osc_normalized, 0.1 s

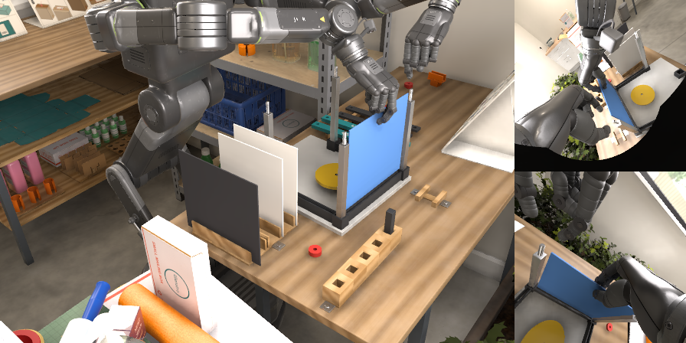R 589 45 1046, 6 -1 -100, 100 -4 6, 0, tips 15 39 125, 24 52 126, 5 52 125, -10 43 56, -22 42 51. L 599 177 1113, -1 -1 -100, 3 100 -1, 18, tips 15 -24 124, 15 -70 126, 6 -44 75, -10 -41 66, -21 -40 59. Base. Camera 1095 -928 1629, -56 61 -56, 76 65 -5

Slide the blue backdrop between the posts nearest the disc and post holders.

[0.000, 0.000, 0.000, 0.000, 0.000, 0.000, 1.00, 0.000, 0.000, 0.000, 0.000, 0.000, 0.000, 0.000, 0.000, 0.000, 0.000, 0.000, 0.000, 0.000, 0.000, 0.000, 0.000, 0.000, 0.000, 0.000, 0.000, 0.000, 0.62, 0.000, 0.000, 0.000, 0.000, 0.000, 0.000, 0.000, 0.000, 0.000, 0.000, 0.000, 0.000, 0.000, 0.000, 0.000, 0.000, 0.000, 0.000]
